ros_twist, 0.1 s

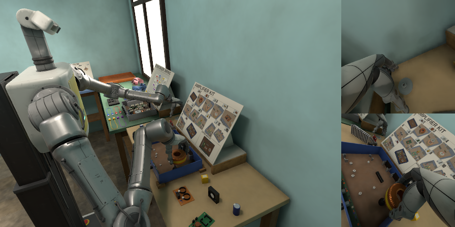R 474 -164 100, 0 0 -100, 87 50 0, 70, tips 11 7 134, 25 91 135, 6 95 135, -12 91 131. L 708 344 41, 0 0 -100, -97 -26 0, 104, tips 9 10 133, 25 -112 135, 6 -113 135, -11 -113 131. Base. Camera 214 -849 684, 31 84 -44, 92 -38 -8

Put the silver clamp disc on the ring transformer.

right_twist: {linear: {x: -0.021, y: 0.017, z: -0.019}, angular: {x: 0.00, y: 0.00, z: 0.00}}
right_gripper: {position: 0.055}
right_thumb: {thumb_x: 0.000, thumb_y: 0.000, thumb_z: 0.000}
right_index: {index_x: 0.000, index_y: 0.000, index_z: 0.000}
right_middle: {middle_x: 0.000, middle_y: 0.000, middle_z: 0.000}
right_ring: {ring_x: 0.000, ring_y: 0.000, ring_z: 0.000}
left_twist: {linear: {x: 0.000, y: 0.000, z: 0.000}, angular: {x: 0.00, y: 0.00, z: 0.00}}
left_gripper: {position: 0.104}
left_thumb: {thumb_x: 0.000, thumb_y: 0.000, thumb_z: 0.000}
left_index: {index_x: 0.000, index_y: 0.000, index_z: 0.000}
left_middle: {middle_x: 0.000, middle_y: 0.000, middle_z: 0.000}
left_ring: {ring_x: 0.000, ring_y: 0.000, ring_z: 0.000}
cmd_vel: {linear: {x: 0.000, y: 0.000}, angular: {z: 0.00}}
